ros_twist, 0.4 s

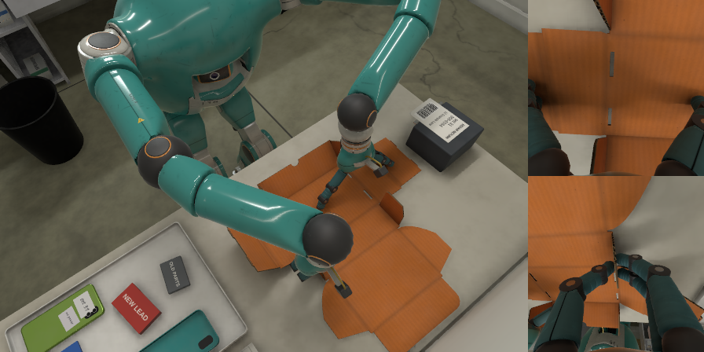R 658 -88 53, -15 9 -99, 0 -100 -9, 0, tips 0 -9 146, 12 7 147, -12 8 146. L 551 118 -2, 18 3 -98, 3 -100 -2, 126, tips 0 102 125, 12 -103 128, -12 -102 129. Base. Camera 820 -270 794, -45 24 -86, 55 84 -5

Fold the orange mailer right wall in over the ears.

right_twist: {linear: {x: -0.018, y: -0.001, z: 0.012}, angular: {x: 0.01, y: -0.05, z: 0.00}}
right_gripper: {position: 0.000}
right_thumb: {thumb_x: 0.000, thumb_y: 0.006, thumb_z: -0.002}
right_index: {index_x: 0.000, index_y: -0.005, index_z: -0.001}
right_middle: {middle_x: 0.000, middle_y: -0.006, middle_z: -0.002}
left_twist: {linear: {x: 0.000, y: 0.000, z: 0.000}, angular: {x: 0.00, y: 0.00, z: 0.00}}
left_gripper: {position: 0.126}
left_thumb: {thumb_x: 0.000, thumb_y: 0.000, thumb_z: 0.003}
left_index: {index_x: 0.000, index_y: 0.000, index_z: 0.000}
left_middle: {middle_x: 0.000, middle_y: 0.000, middle_z: 0.000}
cmd_vel: {linear: {x: 0.000, y: 0.000}, angular: {z: 0.000}}
